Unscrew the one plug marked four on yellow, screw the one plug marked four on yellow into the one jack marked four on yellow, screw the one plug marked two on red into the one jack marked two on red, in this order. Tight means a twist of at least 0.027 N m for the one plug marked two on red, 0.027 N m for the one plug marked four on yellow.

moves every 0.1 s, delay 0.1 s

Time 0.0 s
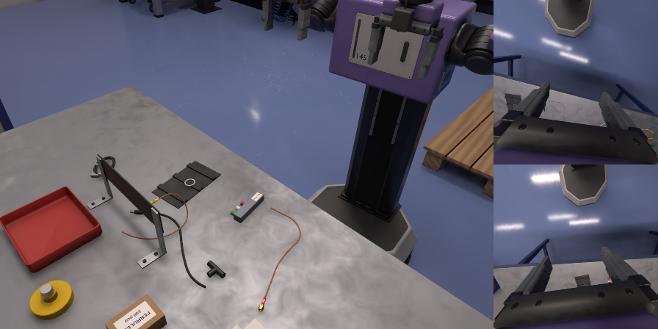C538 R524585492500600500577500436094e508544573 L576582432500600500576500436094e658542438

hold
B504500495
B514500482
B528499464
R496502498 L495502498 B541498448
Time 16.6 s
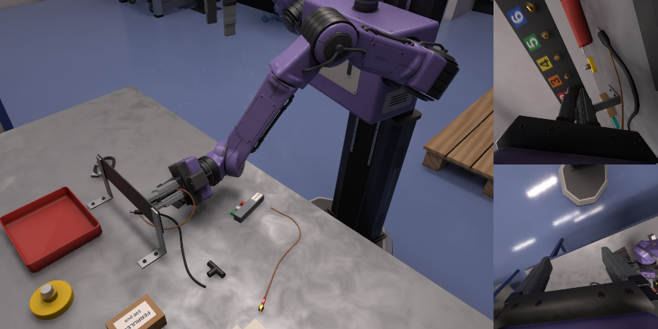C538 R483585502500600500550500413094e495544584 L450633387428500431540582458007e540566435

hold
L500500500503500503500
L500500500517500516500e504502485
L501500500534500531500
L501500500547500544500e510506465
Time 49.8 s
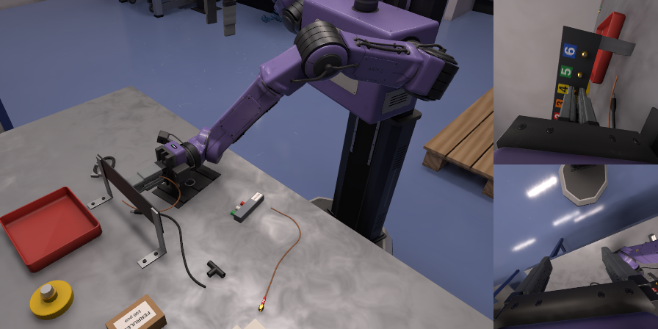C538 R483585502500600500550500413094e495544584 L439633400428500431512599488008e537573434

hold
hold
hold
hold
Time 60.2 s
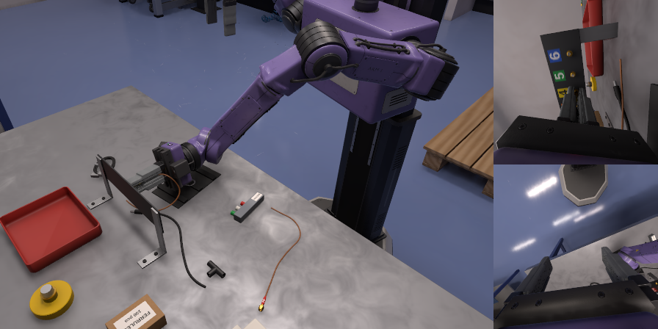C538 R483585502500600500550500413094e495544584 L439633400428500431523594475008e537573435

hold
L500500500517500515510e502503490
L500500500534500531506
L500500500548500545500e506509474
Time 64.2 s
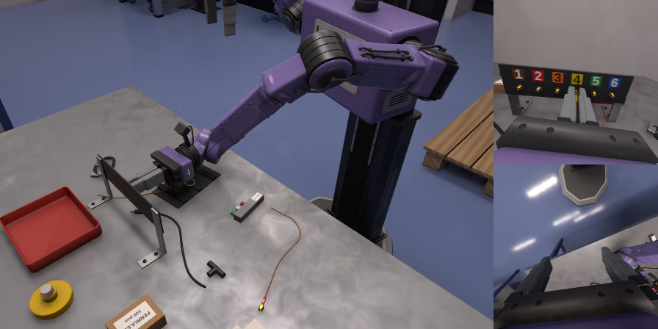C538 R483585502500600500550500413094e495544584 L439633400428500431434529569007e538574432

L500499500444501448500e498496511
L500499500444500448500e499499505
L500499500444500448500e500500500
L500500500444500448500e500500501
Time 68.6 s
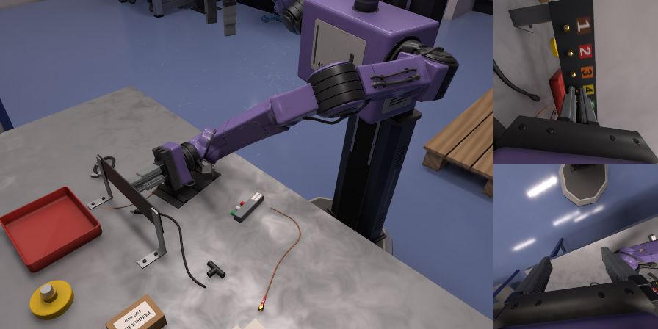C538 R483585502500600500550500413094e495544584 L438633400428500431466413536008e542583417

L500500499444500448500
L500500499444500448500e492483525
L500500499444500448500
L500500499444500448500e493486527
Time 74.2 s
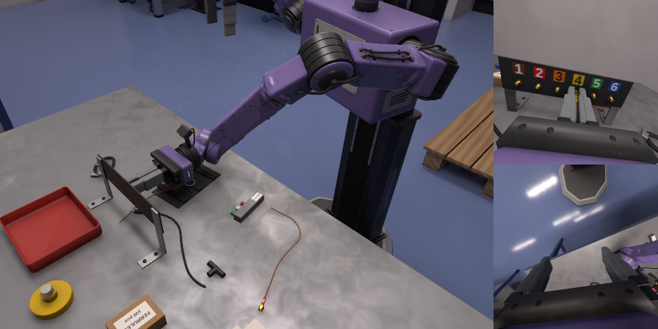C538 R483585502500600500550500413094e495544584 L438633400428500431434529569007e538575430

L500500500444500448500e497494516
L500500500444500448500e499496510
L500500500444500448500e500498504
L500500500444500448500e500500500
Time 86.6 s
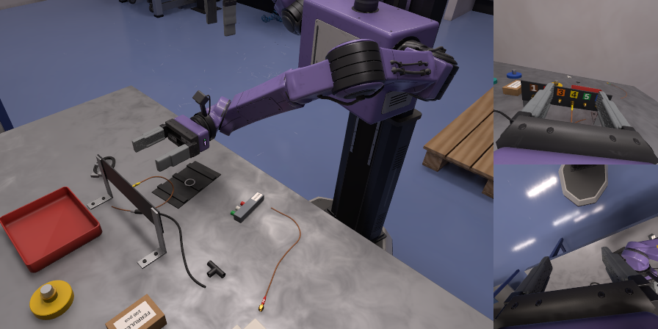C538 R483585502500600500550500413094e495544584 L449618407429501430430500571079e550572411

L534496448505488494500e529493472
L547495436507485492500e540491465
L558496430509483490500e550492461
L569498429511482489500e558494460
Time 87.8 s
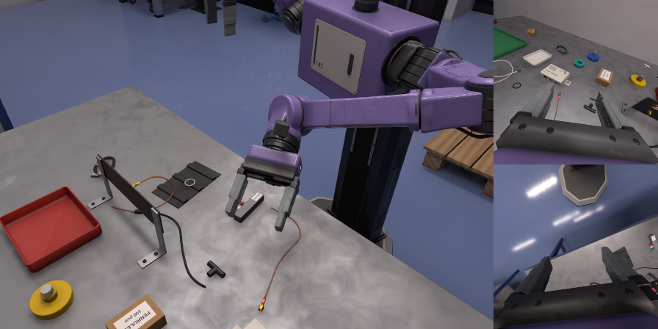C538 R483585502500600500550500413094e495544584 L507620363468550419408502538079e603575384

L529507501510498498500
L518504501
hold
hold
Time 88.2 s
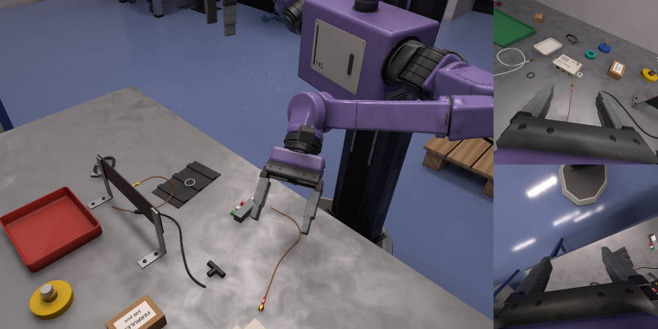C538 R483585502500600500550500413094e495544584 L515622364470557423407500537079e611578384

hold
hold
L499506496500499500460
L497513491500499500460
L495523485501499500460
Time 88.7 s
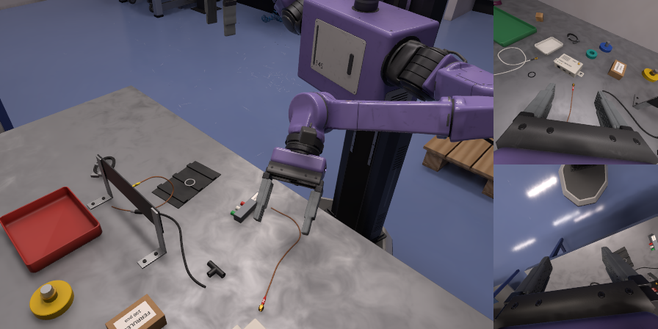C538 R483585502499600500550500413094e495544584 L515624362471557423407500536035e611578383

L493530480500499500490
L491536475500499500500
L490540473500499500500
L491537474
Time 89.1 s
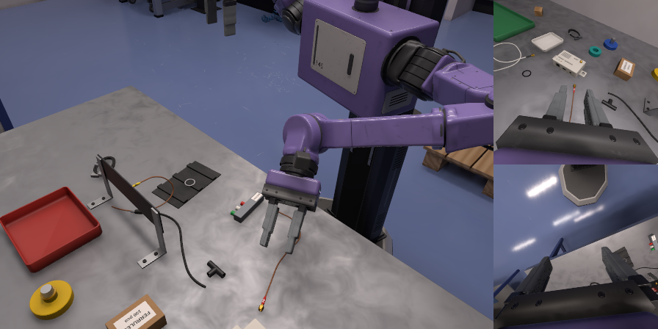C538 R483585502499600500550500413094e495544584 L512634355472557423406500534034e607580383

L492531478
L494523483
L496516489
L497510493
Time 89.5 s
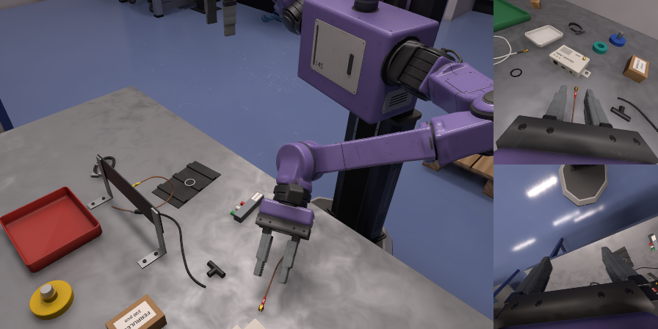C538 R483585502499600500550500413094e495544584 L510643349472557423406500534034e603581383

L498506496
L499504497
hold
hold
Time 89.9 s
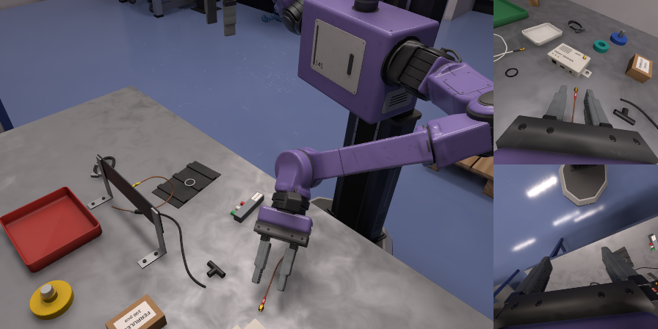C538 R483585502500600500550500413094e495544584 L510644348472557423406500534034e603581382

hold
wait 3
L498503497500500500488e499505499
L496507494e496506499
L495511492e494506499
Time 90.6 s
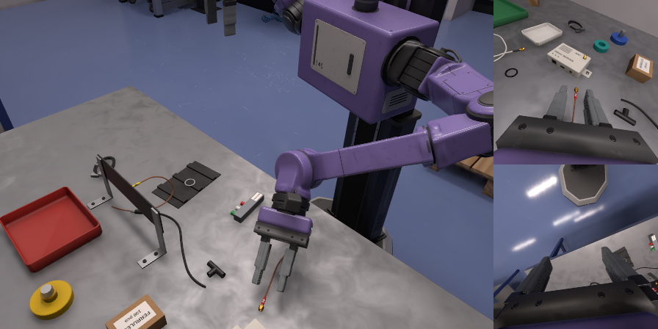C538 R483585502499600500550500413094e495544584 L509645347472557423406500534022e602582382

L495512491e492503500
L496511492
L497509494
L498506496
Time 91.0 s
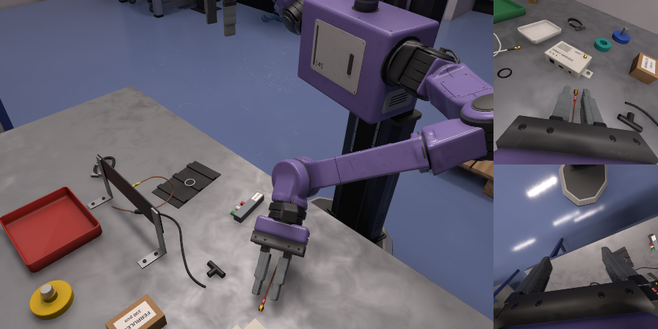C538 R483585502500600500550500413094e495544584 L508648345472557423406500534022e600583382

L499504497
hold
hold
hold
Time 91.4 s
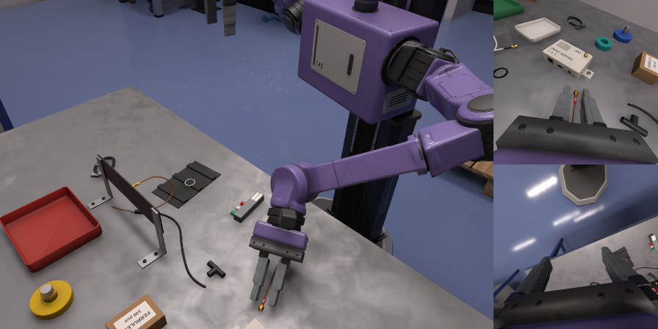C538 R483585502500600500550500413094e495544584 L508650344472557423406500534022e599583382

L500500500500500500478
hold
hold
hold
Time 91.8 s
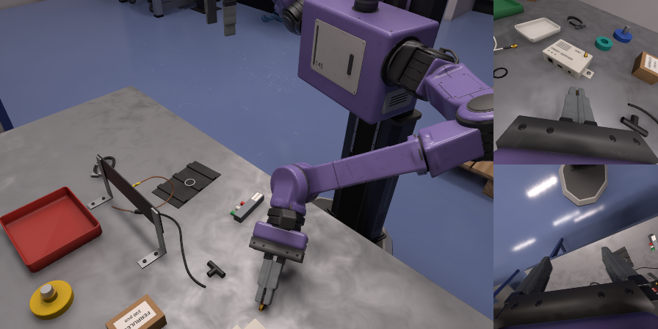C538 R483585502500600500550500413094e495544584 L508650344472557423406500534003e599583382

hold
L500500500
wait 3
L500493500
L500486500
L500477500
L500469500
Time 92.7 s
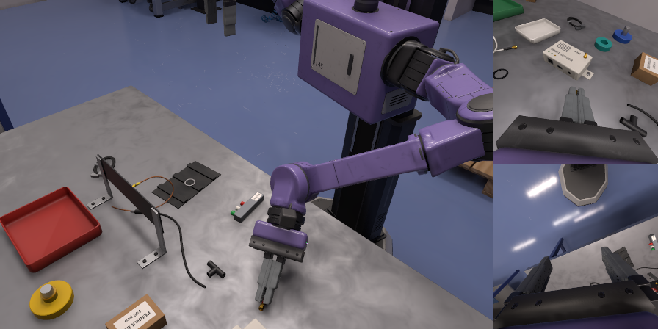C538 R483585502500600500550500413094e495544584 L508648344472557423406500534003e600582382

L500459500
L500448500e513489502
L500439500e514489502
L500433500
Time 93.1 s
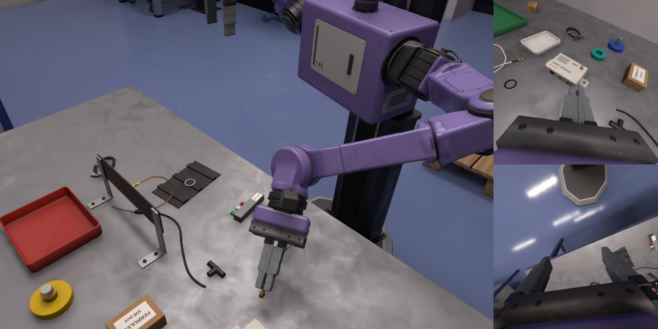C538 R483585502500600500550500413094e495544584 L507635344471557423406500535003e604579383

L500429500500502500500
L499428500500504500500
L499427501500506500500
L498428502500507499500
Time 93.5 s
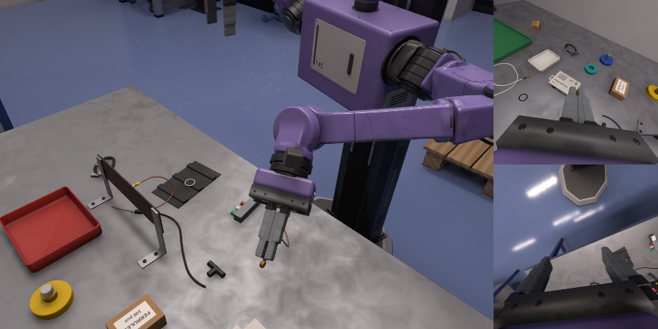C538 R483585502500600500550500413094e495544584 L507610344469558424407500538003e608574384

L494433507500507499500e502485505
L488439514500508500500
L480451524500508500500
L471462535500509500500
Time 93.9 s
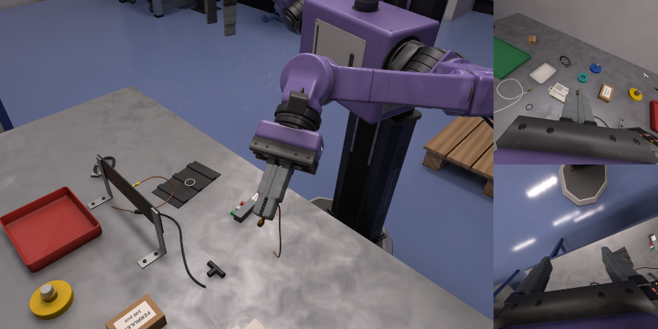C538 R483585502500600500550500413094e495544584 L505592346464558427410500544003e608569386

L464475544500508500500
L459484552501508500500e467478512
L456493556501508500500e463480513
L454497557501508500500e460482515
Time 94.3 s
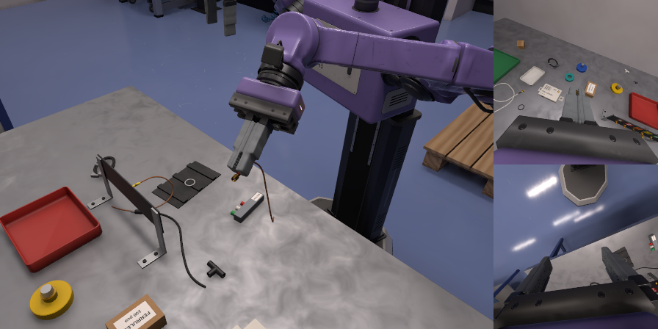C538 R483585502499600500550500413094e495544584 L492583362457558431415500553003e598562389

L454499558500508500500e459482517
L454501558500508500500e458484519
L455503557500508500500e457487521
L456507556501508500500e458491521
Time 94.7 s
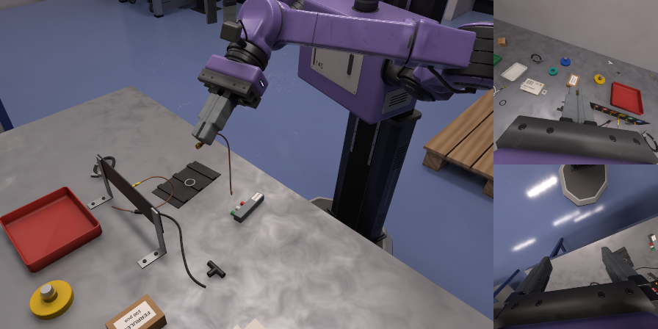C538 R483585502499600500550500413094e495544584 L479583377452558434419500559003e585556395

L459516550501508500500e462497518
L463527544501509500500e466503514
L470541533500509500500e474511506
L477553523500509500500e480517500
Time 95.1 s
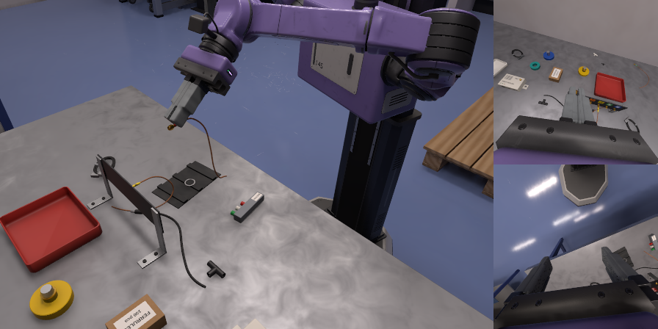C538 R483585502499600500550500413094e495544584 L466588393447559439424500565003e574556400

L485563512500508500500e486522494
L491569505501507500500e489525491
L494571500e490526491
L495569496e488527493
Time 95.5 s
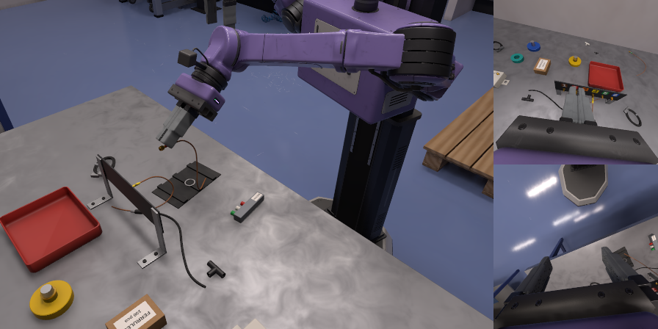C538 R483585502500600500550500413094e495544584 L461611397442559444430500572003e569563398

L494558495e487523496
L494545494e489519498
L494529495e492513499
L496519495
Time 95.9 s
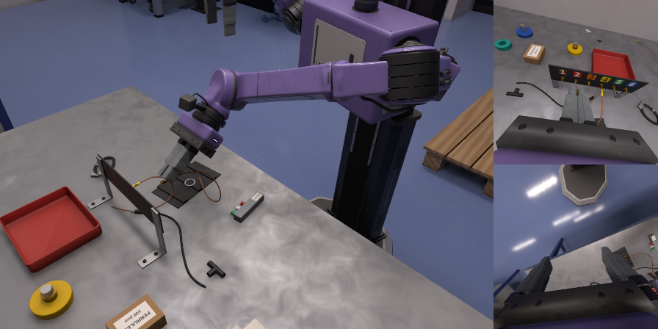C538 R483585502500600500550500413094e495544584 L459626395442560445431500572003e566570397

L496511496
L498507497
hold
L499502500
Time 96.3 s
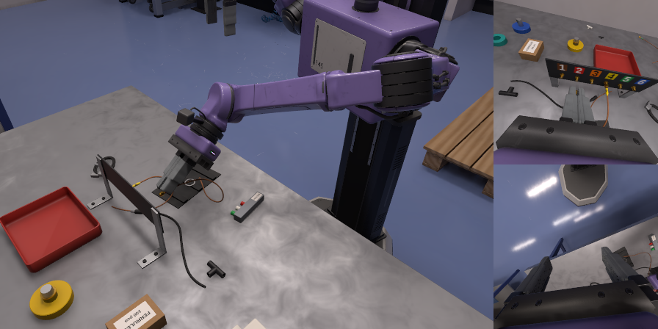C538 R483585502500600500550500413094e495544584 L458630394442560445431500572003e565571397

hold
hold
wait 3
L498501498
L495502495
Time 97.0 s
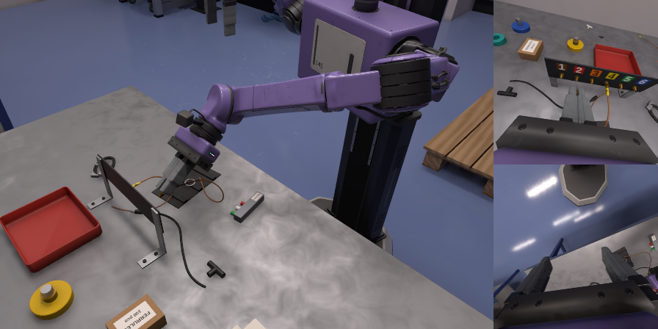C538 R483585502500600500550500413094e495544584 L458630394442560445431500572003e564572397

L493503493
L492503492
L492503492
L493502492
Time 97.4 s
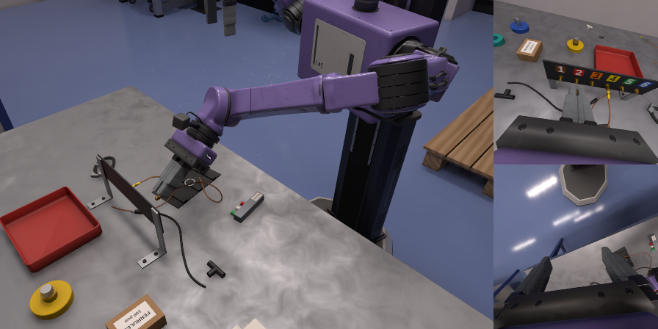C538 R483585502500600500550500413094e495544584 L455631392442560445431500572003e563573398

L494502494
L495501495
L496501497
L497500497
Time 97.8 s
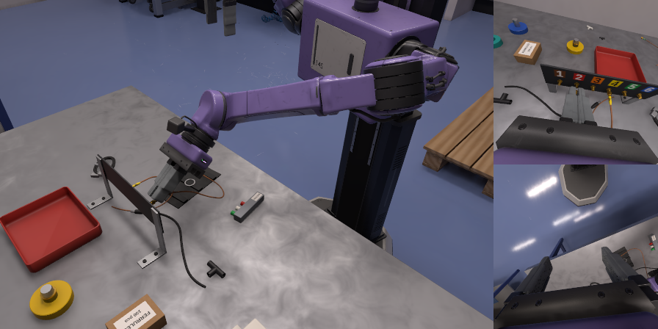C538 R483585502500600500550500413094e495544584 L453632390442560445431500572003e562573398

L497500498
L498500498
L498500498
hold
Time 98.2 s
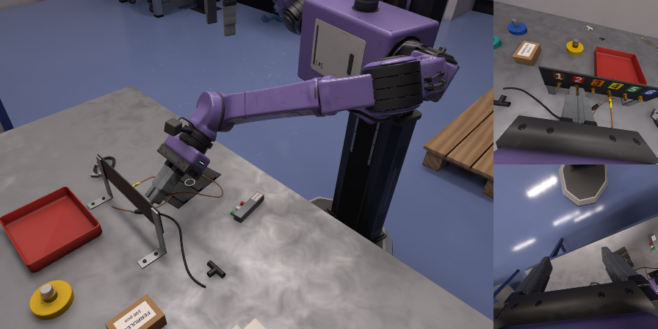C538 R483585502500600500550500413094e495544584 L452632389442560445431500572003e562573399

hold
L499500499
hold
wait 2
L499500500494500495500e494501505
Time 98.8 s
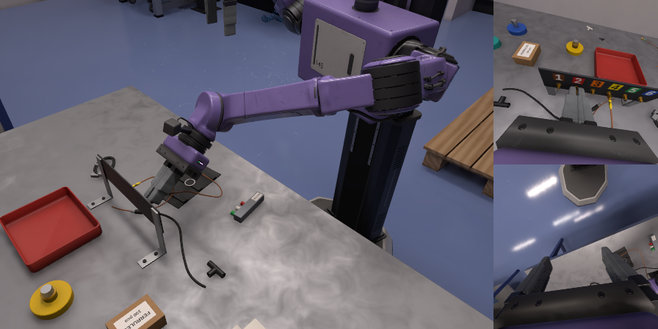C538 R483585502499600500550500413094e495544584 L452631389442560445431500572003e561573399

L499500500489500490500
L499500500485500486500
L499501500483500485500
L499501500483500484500
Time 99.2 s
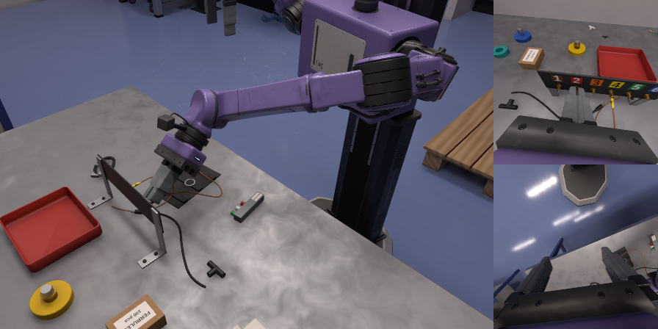C538 R483585502500600500550500413094e495544584 L452632389450559437432518571003e557573403

L499501500482500484500e479502521
L499501500482501484500
L499501501483501485500
L500501501488501489500
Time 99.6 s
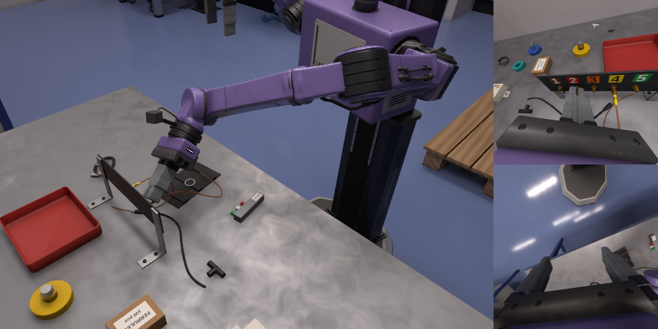C538 R483585502500600500550500413094e495544584 L452632390461553425438546564003e550573410

L502501502
hold
hold
L503500502
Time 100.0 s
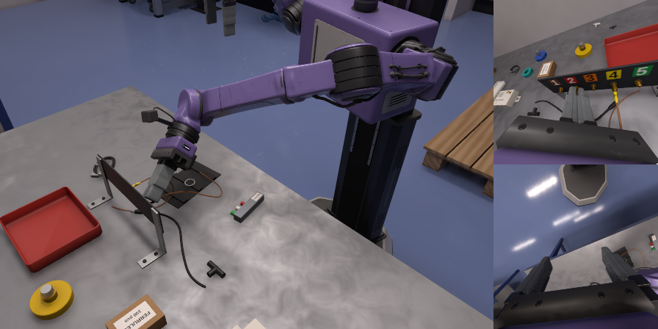C538 R483586502500600500550500413094e495544584 L452632390462551423440550563003e549573411

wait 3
L503500502501499499514
hold
hold
L500499500500500500500
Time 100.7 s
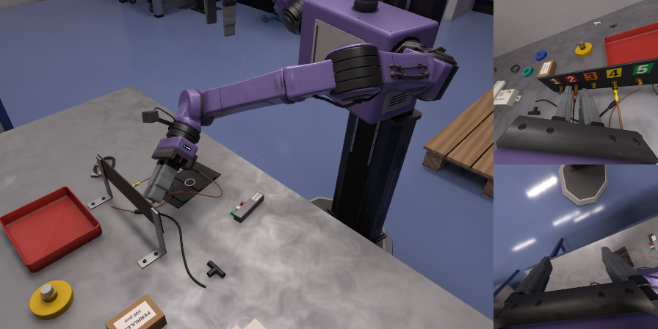C538 R483585502500600500550500413094e495544584 L453632390462552423440550563017e549573412

hold
hold
hold
hold
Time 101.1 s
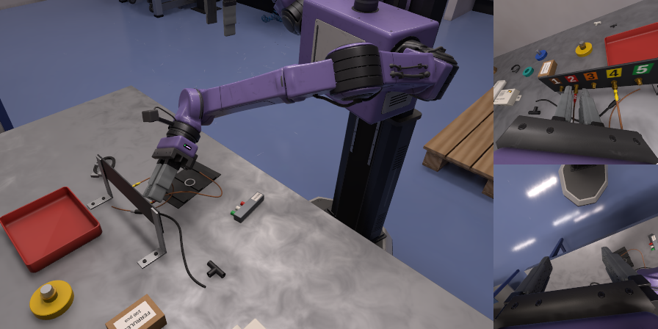C538 R483585502500600500550500413094e495544584 L452632390462551423440550563017e549573412

L500501498505501506500
L498502496509501512500e512502484
L498503496513502517500
L499504496514502519500
L500504497514502520500
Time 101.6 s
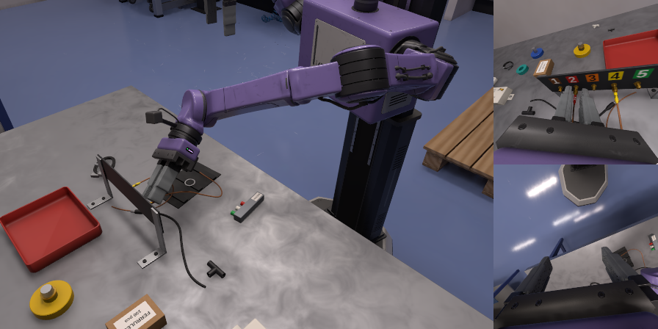C538 R483585502500600500550500413094e495544584 L452632389455553428436537567017e553574406

L500504498514501520500
L499504499514501520500
L498504499515501521497e518508481
L498503499520500524500e523512477
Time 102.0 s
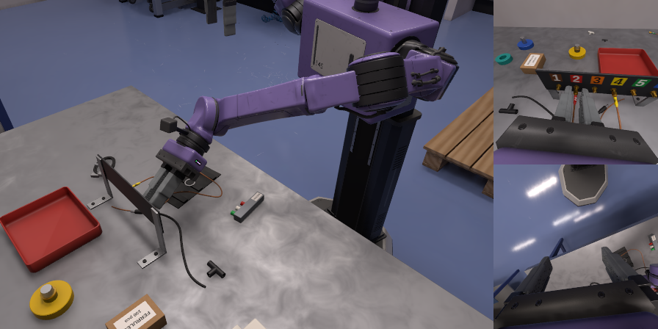C538 R483585502500600500550500413094e495544584 L452634389441552438431508572014e559574400

L499501500527500528500
L499500500532500531500
L500500501532500530485e532524474
L500499501524501522500
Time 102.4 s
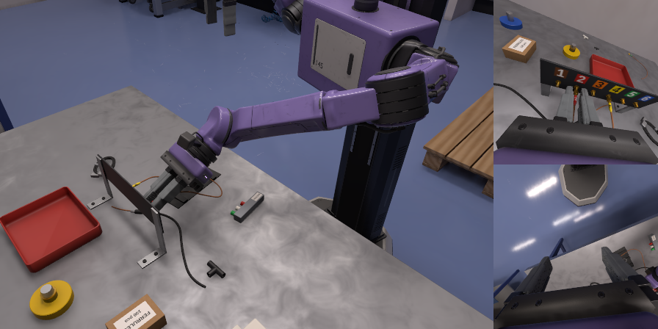C538 R483585502500600500550500413094e495544584 L451634388425547453435465568007e568580392

L500499501514500513500
hold
L500500500499500499500
L500501500483500484500
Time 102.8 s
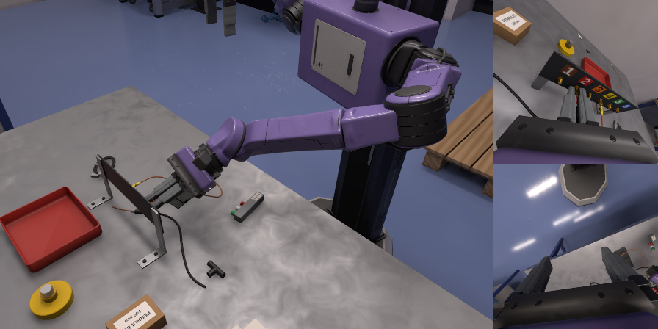C538 R483585502500600500550500413094e495544584 L451634389420543458440450563007e571583390

L501501499466500469500e467474527
L502501498453500456500
L502501498447500450500e448480548
L502500498445501448500
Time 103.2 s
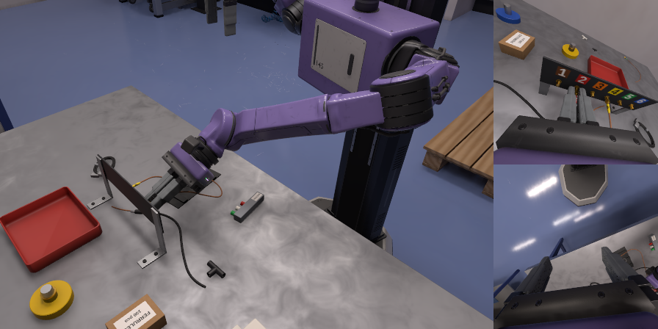C538 R483585502499600500550500413094e495544584 L451634388440550438430505571007e559575400

L502499498444501447500e449505554
L502499498444501447500
L501498498444501446500e459525551
L501498498444501446500
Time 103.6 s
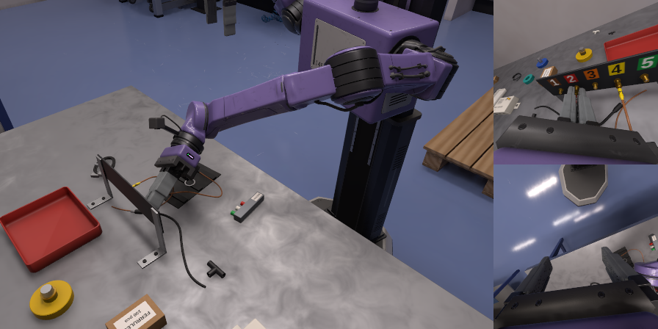C538 R483585502500600500550500413094e495544584 L452634388462535414450570551007e543578417

L501498499447500449500e474535539
L500498499461500463500
L500499500478500478500
hold
